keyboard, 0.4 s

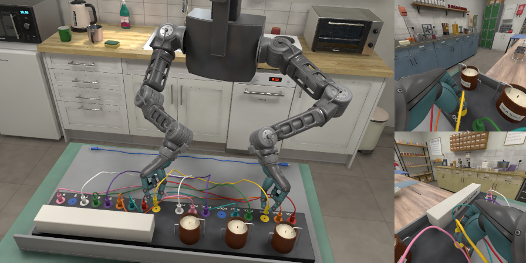R -113 793 716, 13 84 -53, -97 -1 -25, 2, tips 16 35 124, 16 59 125, 6 45 62, -11 43 55. L 255 792 687, -32 85 -41, -81 -1 59, 2, tips 16 -35 124, 16 -58 126, 7 -45 63, -10 -43 55. Base. Camera 899, 2 59 81, 100 -3 0

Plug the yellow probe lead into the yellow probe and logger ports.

R> f14 w2 j2 x2 L> f14 l1 x2
